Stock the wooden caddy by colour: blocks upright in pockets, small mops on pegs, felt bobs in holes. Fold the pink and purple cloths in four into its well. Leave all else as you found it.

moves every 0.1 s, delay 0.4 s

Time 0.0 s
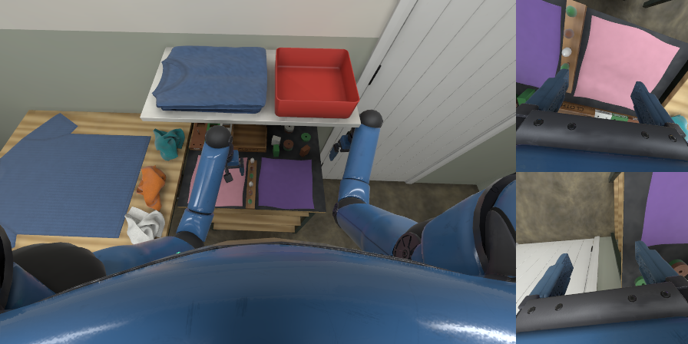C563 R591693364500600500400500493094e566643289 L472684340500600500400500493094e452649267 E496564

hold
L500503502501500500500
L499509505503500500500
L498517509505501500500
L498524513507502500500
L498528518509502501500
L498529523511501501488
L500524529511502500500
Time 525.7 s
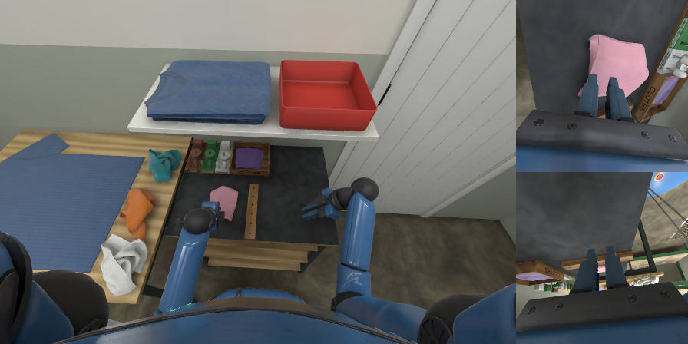C554 R542677331440580502496500400016e558651255 L460684336502585552503448585016e444650228 E503554

L491500502493500500500
L491500502493500500506
L492500502494500501500
L494500501496500501500
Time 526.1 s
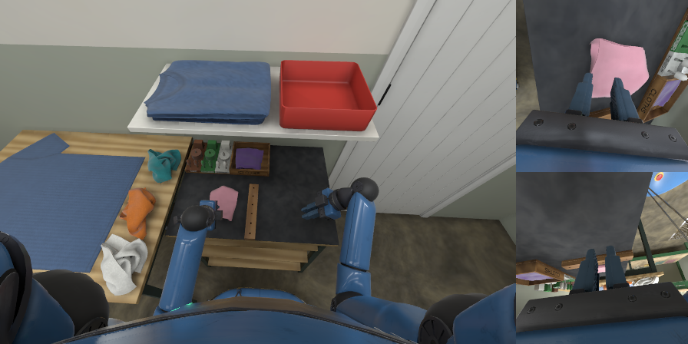C554 R542677331440580502496500400016e558651255 L458684336502588548503452588029e445651231 E503554

L497500501498500500500
hold
L499499500
hold
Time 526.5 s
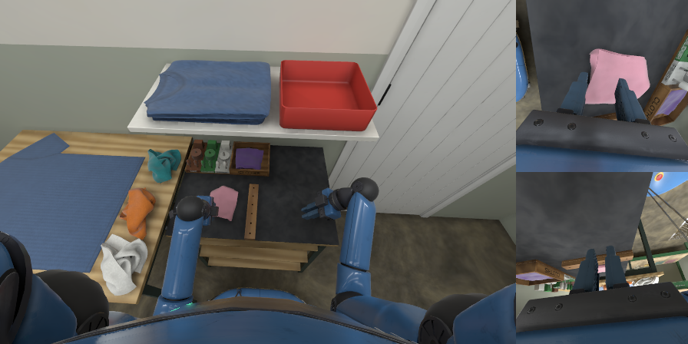C554 R542677331440580502496500400016e558651255 L454684336501592539504461592042e446652237 E503554

hold
hold
L499503500499500500500
L498506500498500500497
L497508500
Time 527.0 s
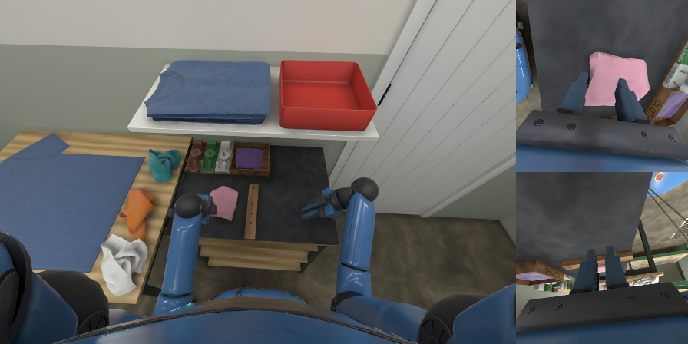C554 R542677331440580502496500400016e558651255 L453684337502593537504463593042e447652238 E503554

L496509499498500500500
L496510499
L496509500498500500500
L496508499
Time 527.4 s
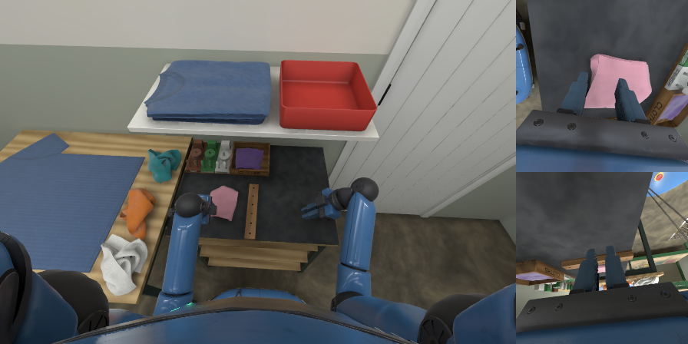C554 R542677331440580502496500400016e558651255 L453686337502593536504464593042e447652239 E503554

L497506500499500500500
L499506500
L500504500
L500503500
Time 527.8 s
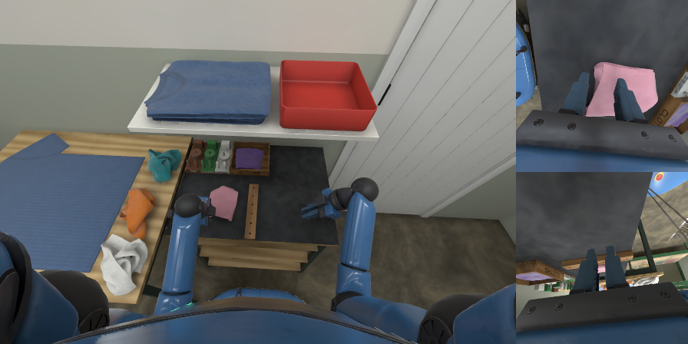C554 R542677331440580502496500400016e558651255 L451690336502594533504467594039e447652239 E503554

L500504500499500501500
L500504501
L500504501
L500503500
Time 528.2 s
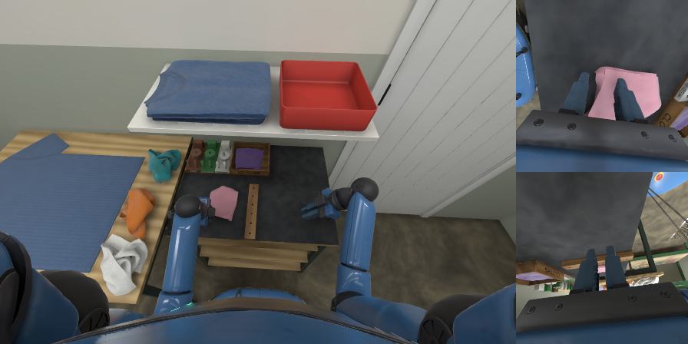C554 R542677331440580502496500400016e558651255 L450692336502595532504468595039e447652239 E503554

L500503500
hold
hold
hold
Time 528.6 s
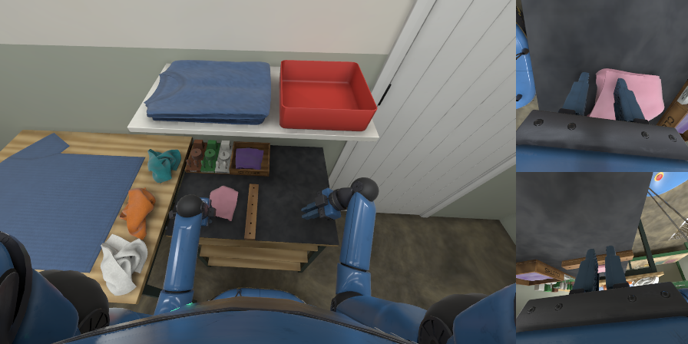C554 R542677331440580502496500400016e558651255 L450694337501595531504469595039e447652240 E503554

L500501500501500500495
L500501501502500499490
L500501502504500499500
L500501504506500500485
L500501505507500500500
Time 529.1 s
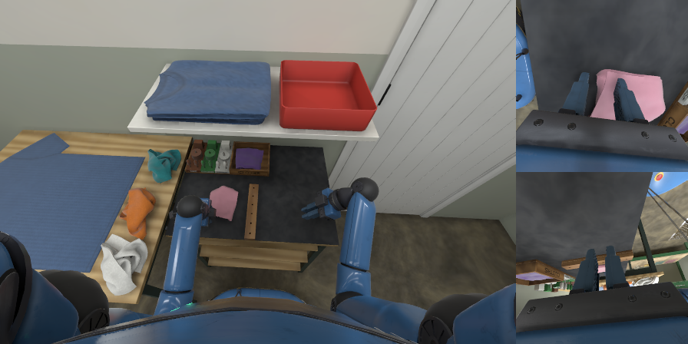C554 R542677331440580502496500400016e558651255 L450694337501595532504468595039e447652239 E503554

L501501504507500500491
L501499503507500500500
L500499503506500499493
L500499502504500499500
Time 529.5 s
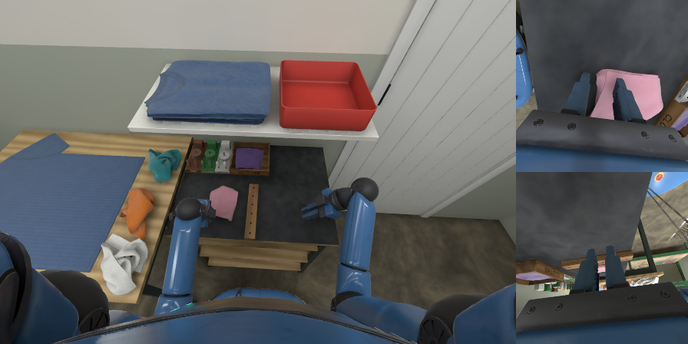C554 R542676331440580504494500400016e557651255 L451694339502593536505464593028e446651239 E503554

L500499502503500500497
L500498503
L500499503501500500495
L500499502500500500495
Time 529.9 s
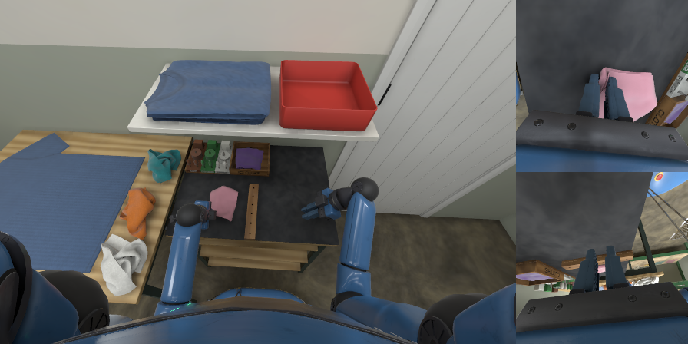C554 R542677331440580502496500400016e558651255 L450694339502589545504455589013e447651233 E503554

L500499502500500500500
L500498502
L500499502
L500499501500500500490
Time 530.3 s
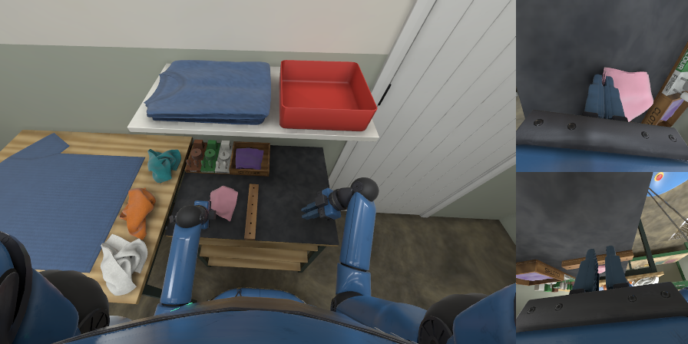C554 R542677331440580502496500400016e558651255 L450694340502588548504452588004e447651232 E503554

hold
hold
hold
hold
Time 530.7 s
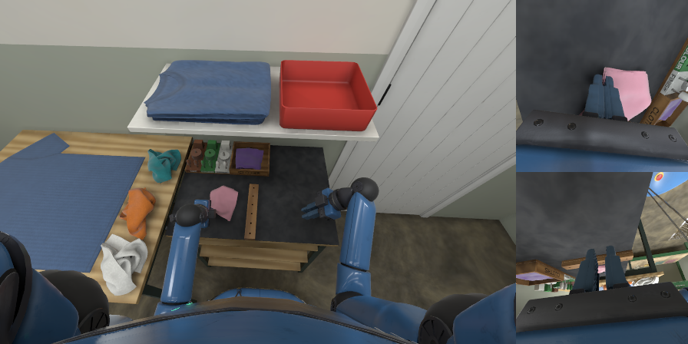C554 R542677331440580502496500400016e558651255 L450693341502588548503452588004e447651233 E503554

L500499500
L500497500
L500496500
L500497500501500500500
L500497501
L500497501
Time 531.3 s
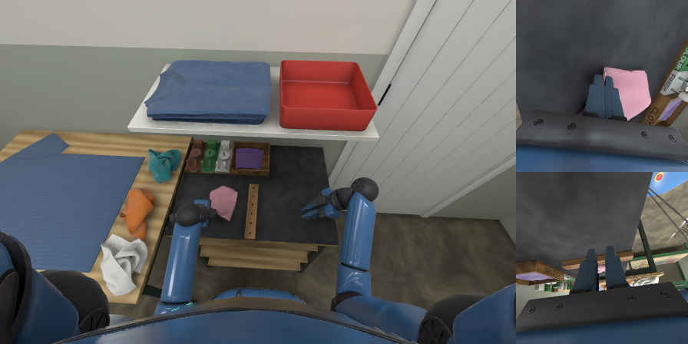C554 R542677331440580502496500400016e558651255 L450693341502588548503452588003e447651233 E503554

L500496500
L500496500
L500497500501500500500
L500497500
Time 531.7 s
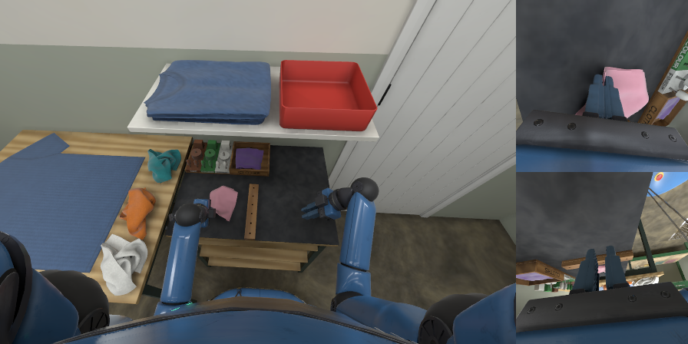C554 R542677331440580502496500400016e558651255 L450692341502587548503451587003e447651233 E503554

L500497500
L500496500
L501496501501500500500
L501495503
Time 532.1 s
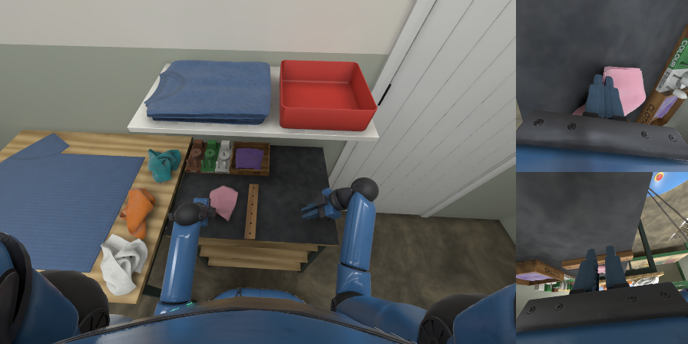C554 R542677331440580502496500400016e558651255 L450690341502587549503451587003e447651233 E503554

L500492505502500500500
L500490506503500500500
L501490507503500500500
L501490507503500500500
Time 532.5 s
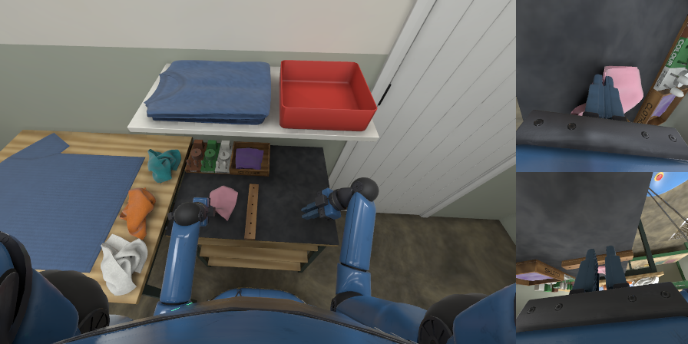C554 R542677331440580502496500400016e558651255 L451689341502587550504450587003e447651234 E503554

L501489507503500499500
L501489507503500499500
L501489507503500500500
L501490507503500500500
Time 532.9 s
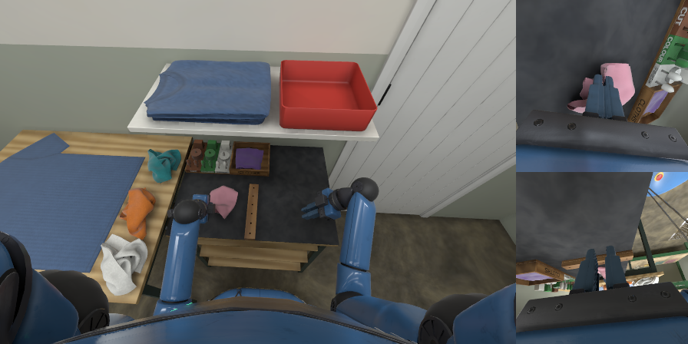C554 R542677331440580502496500400016e558651255 L451685344502585553504447585003e447651235 E503554

L501490507503500500500
L501490508503500500500
L501491509504500500500
L501491509504500500500
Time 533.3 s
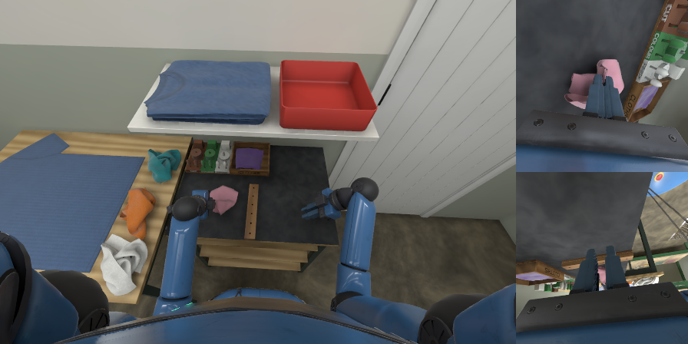C554 R542677331440580502496500400016e558651255 L451680347502583556503444582003e447652236 E503554

L501491509504500500500
L502491509504500500500
L502491509504500500500
L501491509504500499500
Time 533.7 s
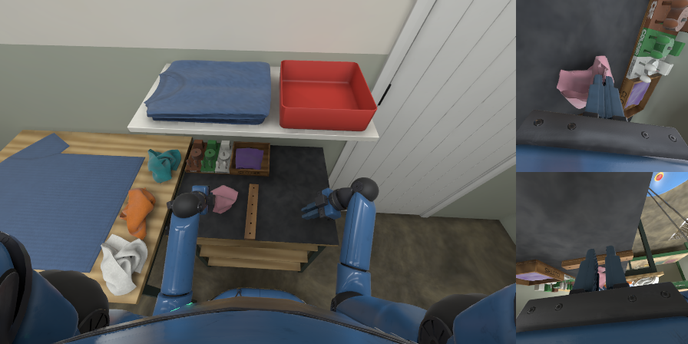C554 R542677331440580502496500400016e558651255 L452676351502579561503439579003e447652239 E503554

L501491510505500499500
L502491509505500500500
L502490509504500500500
L502490509504500500500
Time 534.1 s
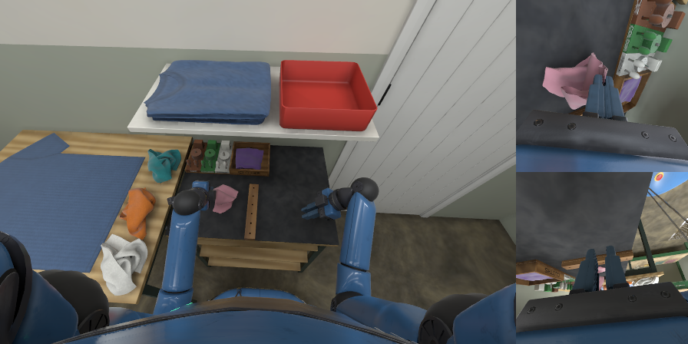C554 R542677331440580502496500400016e558651255 L452672355502576565503435576003e447652241 E503554

L502490508504500500500
L503490507505500500500
L503489507505500500500
L503489507505500499500
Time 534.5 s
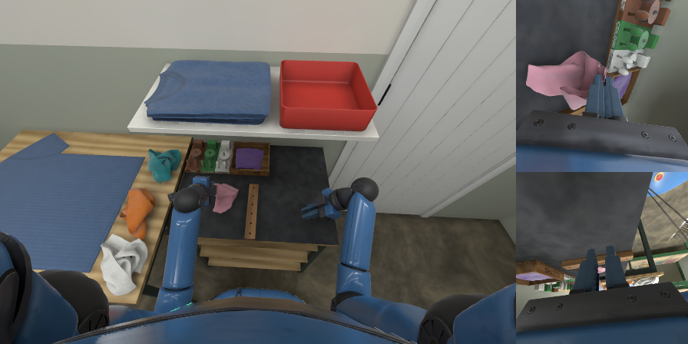C554 R542677331440580502496500400016e558651255 L453668359503571570503430571003e447652243 E503554

L502489507505500499500
L502489507505500500500
L503489507505500500500
L503489507505500500500
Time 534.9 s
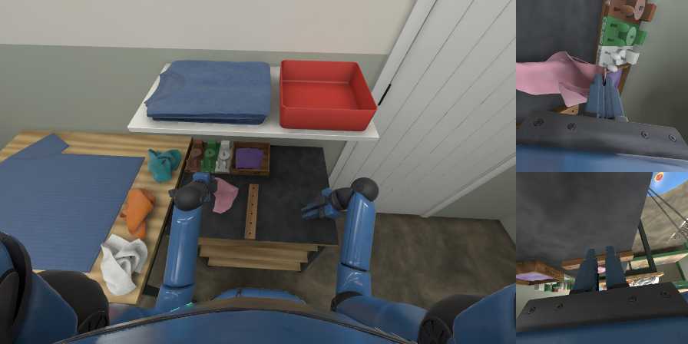C554 R542677331440580502496500400016e558651255 L454664362502567574503426567003e447652244 E503554

L502492505504500500500
L501494503
L501497501501500500500
hold
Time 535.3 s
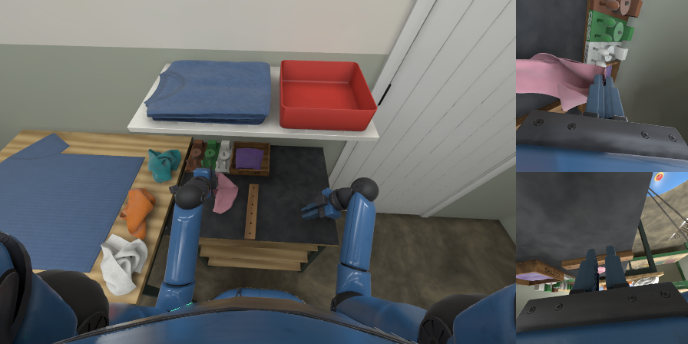C554 R542677331440580502496500400016e558651255 L455659365503561579502421561003e447652245 E503554

L500500500
hold
hold
hold
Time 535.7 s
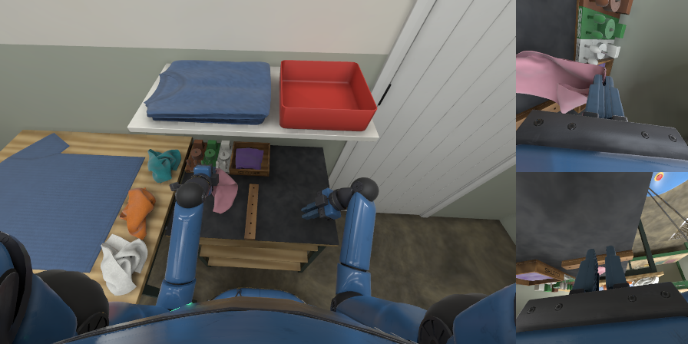C554 R542677331440580502496500400016e558651255 L456657367503558581502419558003e447652245 E503554

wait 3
L501497500501500500500
L501493501503500500500
L502489501505500499500
L503486501505500499500
L503485501506500500500
L503485501506500500500
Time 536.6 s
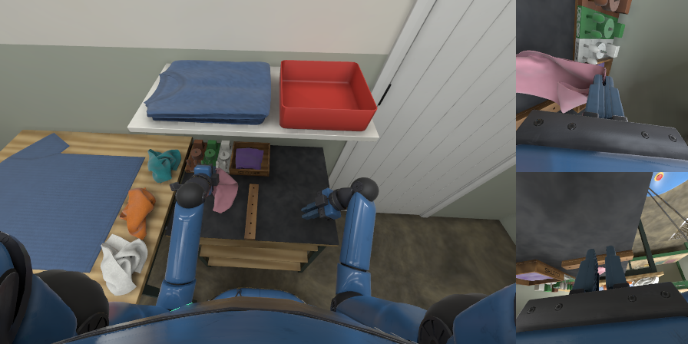C554 R542677331440580502496500400016e558651255 L456656367503557582502418557003e447652245 E503554

L503485501506500500500
L503485501506500500500
L503485500506500499500
L502485500505500499500
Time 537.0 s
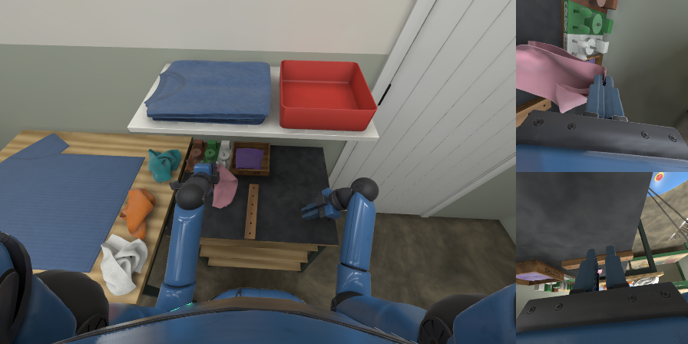C554 R542677331440580502496500400016e558651255 L457650368503551586502414551003e447652244 E503554

L502485500505500500500
L502485500505500500500
L502486499505500500500
L503485498505500500500
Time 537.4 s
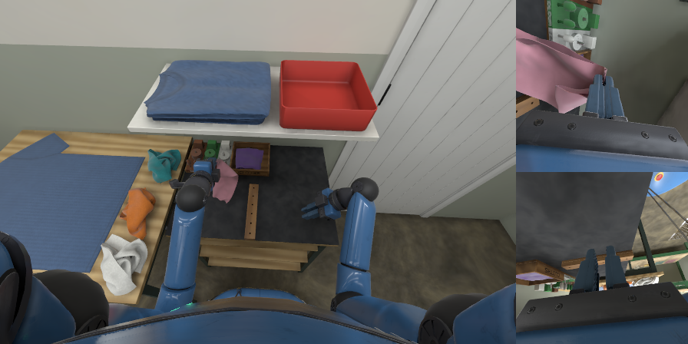C554 R542677331440580502496500400016e558651255 L458644368503543590501410543003e447652243 E503554

L503485498505500500500
L502486499505500500500
L502486499505500499500
L502485499505500499500
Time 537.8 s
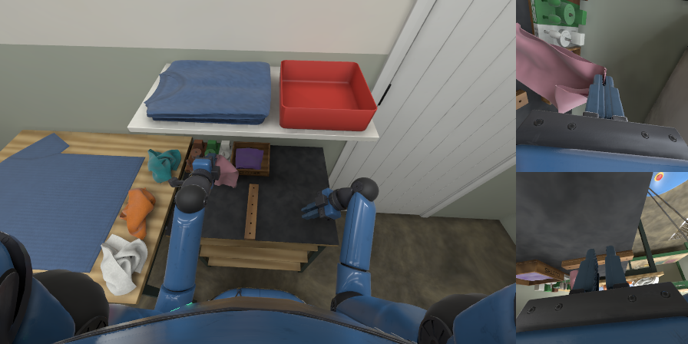C554 R542677331440580502496500400016e558651255 L459637368503537593501407537003e447652243 E503554

L502488499504500500500
L501492499
L500496499501500500500
L500498500
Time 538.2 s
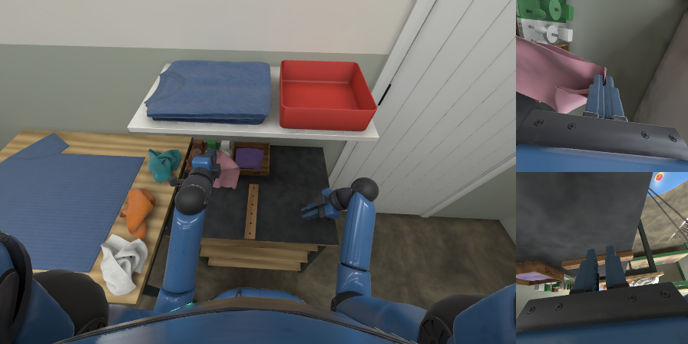C554 R542677331440580502496500400016e558651255 L460631367503530595501405530003e446652242 E503554

hold
hold
hold
hold
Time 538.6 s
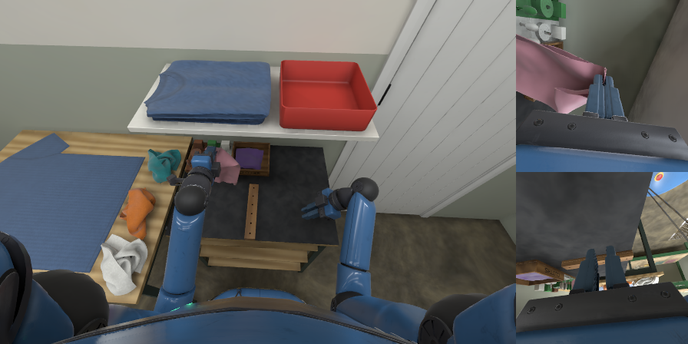C554 R542677331440580502496500400016e558651255 L461628367503527596501404527003e446652242 E503554

hold
hold
hold
hold
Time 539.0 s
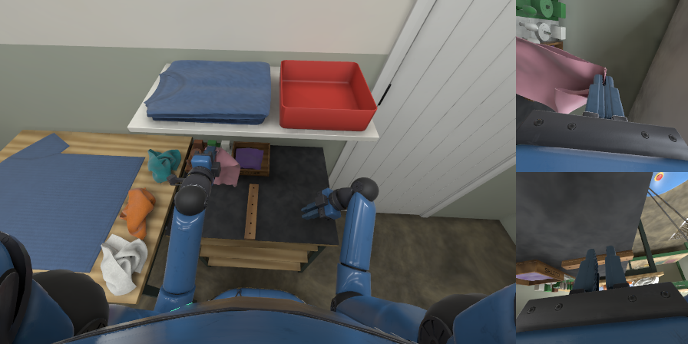C554 R542677331440580502496500400016e558651255 L461628367503527596501404527003e446652242 E503554

hold
hold
hold
hold
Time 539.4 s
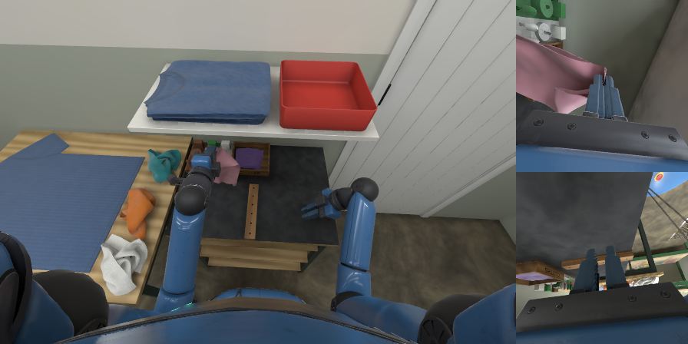C554 R542677331440580502496500400016e558651255 L461628367503527596501404527003e446652242 E503554

hold
hold
hold
hold
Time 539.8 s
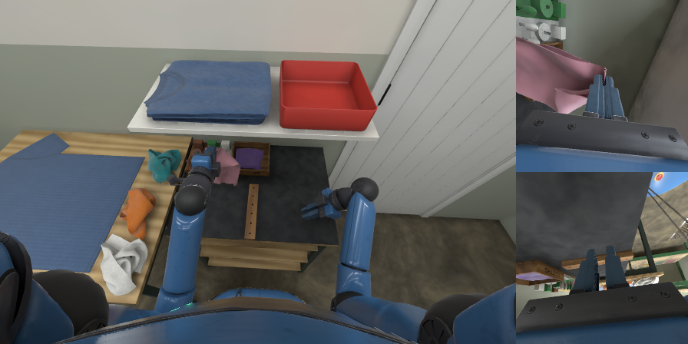C554 R542677331440580502496500400016e558651255 L461628367503527596501404527003e446652242 E503554

hold
hold
hold
hold
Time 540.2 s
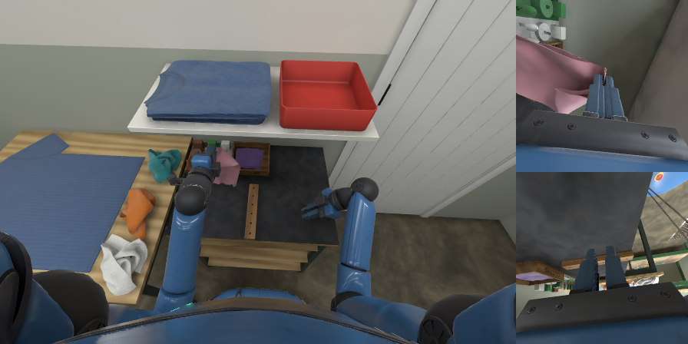C554 R542677331440580502496500400016e558651255 L461628367503527596501404527003e446652242 E503554

hold
hold
hold
hold
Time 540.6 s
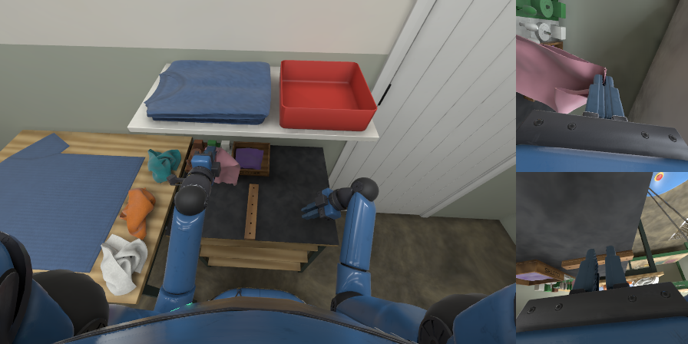C554 R542677331440580502496500400016e558651255 L461628367503527596501404527003e446652242 E503554

hold
hold
hold
hold
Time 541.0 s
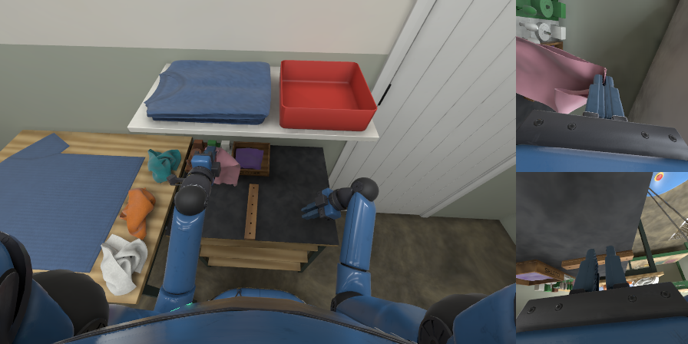C554 R542677331440580502496500400016e558651255 L461628367503527596501404527003e446652242 E503554

hold
hold
hold
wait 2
L499501502
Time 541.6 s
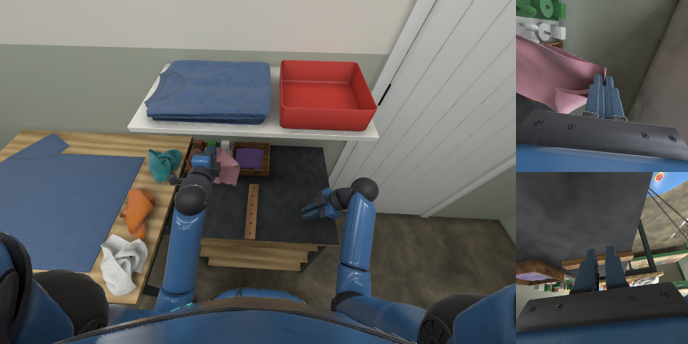C554 R542677331440580502496500400016e558651255 L461628367503527596501404527003e446652242 E503554

L498502505
L497503509
L497505511499500500500
L497505512
L497505512499500500500
L496506512
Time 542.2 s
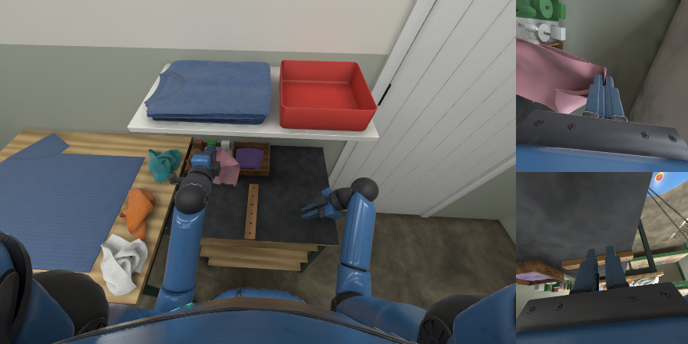C554 R542677331440580502496500400016e558651255 L460629368503527596501404527003e446652243 E503554

L496506511499500500500
L496508509498500500500
L496511507497500500500
L497512503496500500500
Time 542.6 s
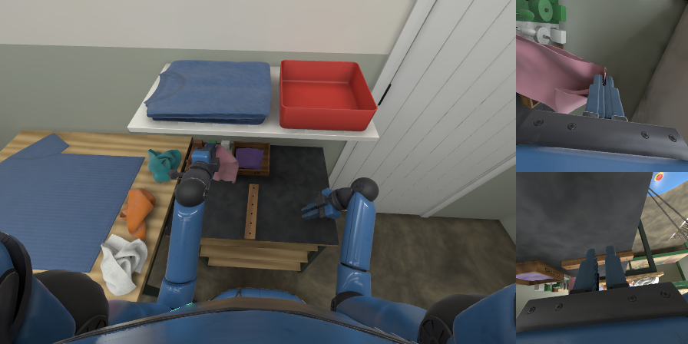C554 R542677331440580502496500400016e558651255 L459631374503529596501404529003e447652247 E503554

L497513499495500501500
L497512495495500501500
L498510491496500500500
L498508488497500500500
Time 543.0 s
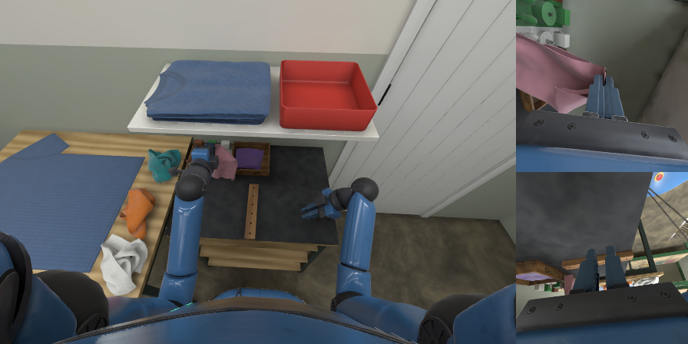C554 R542677331440580502496500400016e558651255 L457636378504532595501405532003e448652250 E503554

L498506487497500500500
L498506487496500500500
L498506487496500500500
L498507488496500500500
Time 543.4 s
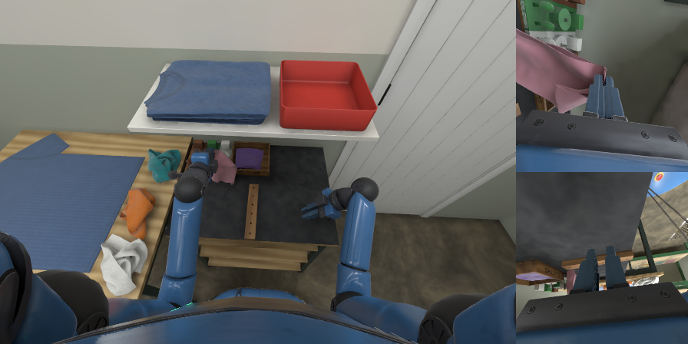C554 R542677331440580502496500400016e558651255 L456641375503538592502408538003e447652249 E503554

L498509489496500500500
L498509489496500500500
L497510489495500501500
L497511490495500501500
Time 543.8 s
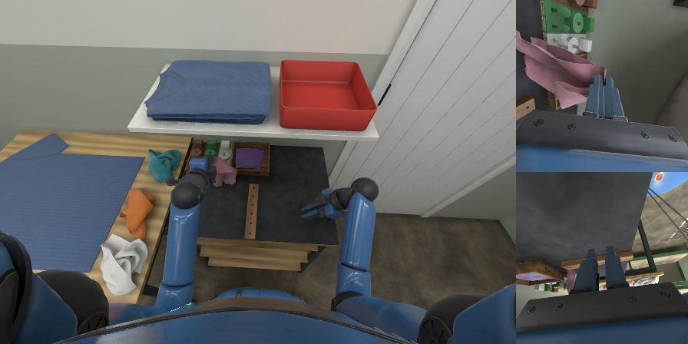C554 R542677331440580502496500400016e558651255 L455643369503543590502410543003e447652245 E503554

L497511490495500500500
L498511490495500500500
L498511489495500500500
L498510490495500500500
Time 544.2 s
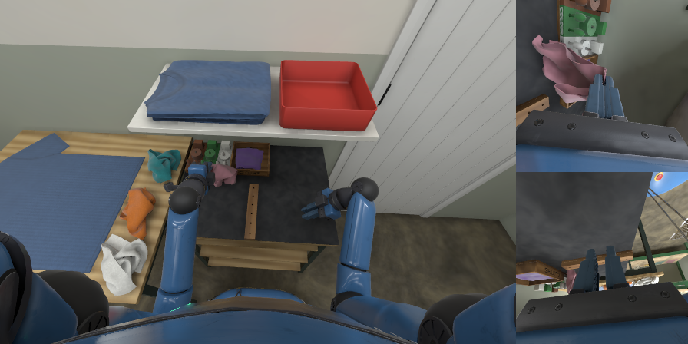C554 R542677331440580502496500400016e558651255 L454648364503549587502413549003e447652241 E503554

L497510490495500500500
L497511490495500500500
L497511490496500501500
L497511490496500501500
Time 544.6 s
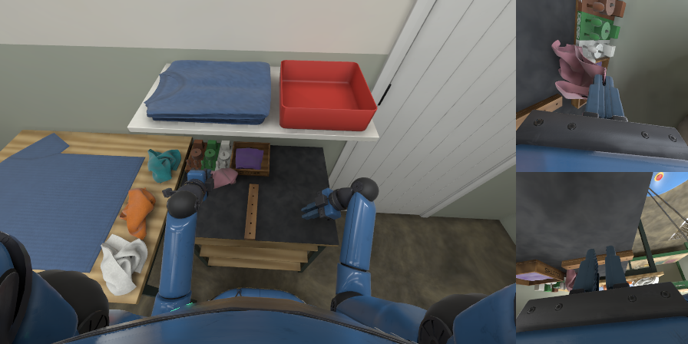C554 R542677331440580502496500400016e558651255 L453653360503556583502417556003e447652238 E503554

L497510490495500500500
L497510490495500500500
L498511491496500500500
L498512491496500500500
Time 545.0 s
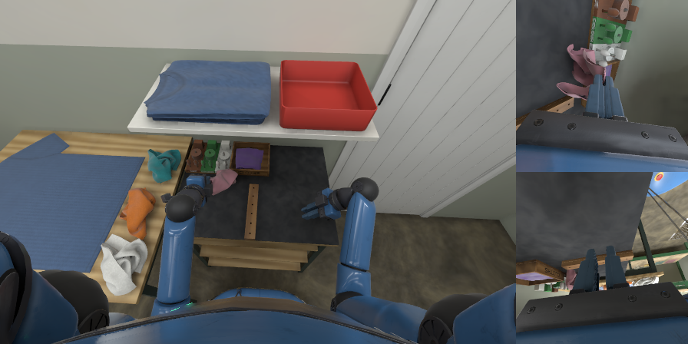C554 R542677331440580502496500400016e558651255 L452658355503561579503421561003e447651235 E503554

L497511491496500500500
L497510490496500500500
L497511490496500501500
L497511490496500501500
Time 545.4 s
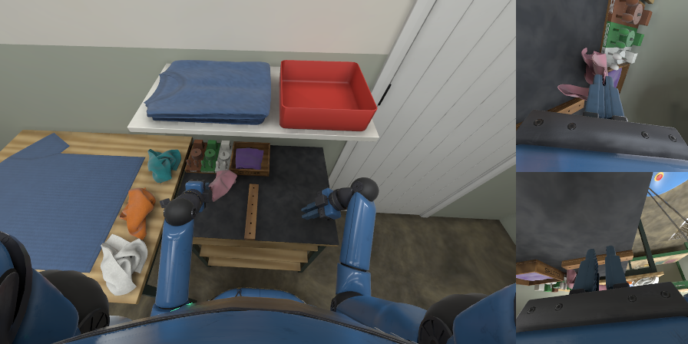C554 R542677331440580502496500400016e558651255 L451663351503567574503425567003e447651232 E503554

L497511491496500500500
L497511491495500500500
L497511490495500500500
L497511490496500500500
